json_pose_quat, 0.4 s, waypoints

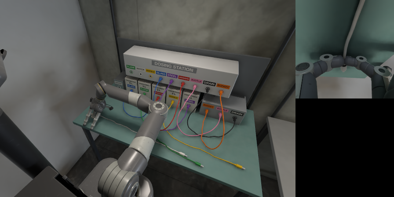R 402 530 827, -15 35 -93, -96 -28 6, 0, tips 0 -13 157, 30 121 160, 0 8 160, -30 107 171. Base. Camera -73 -213 1648, 65 40 -65, 50 -86 -2
{"arm": {"position": [0.402, 0.530, 0.827], "rotation": [0.093, -0.781, 0.594, 0.169], "gripper": 0.000, "thumb": [0.000, -0.013, 0.157], "index": [0.030, 0.121, 0.160], "middle": [0.000, 0.008, 0.160], "ring": [-0.030, 0.107, 0.171]}, "base": [0.000, 0.000, 0.000]}

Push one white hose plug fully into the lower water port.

{"arm": {"position": [0.403, 0.531, 0.862], "rotation": [0.097, -0.782, 0.593, 0.165], "thumb": [0.000, 0.002, 0.147], "index": [0.030, 0.107, 0.169], "middle": [0.000, -0.018, 0.142], "ring": [-0.030, 0.106, 0.171]}}
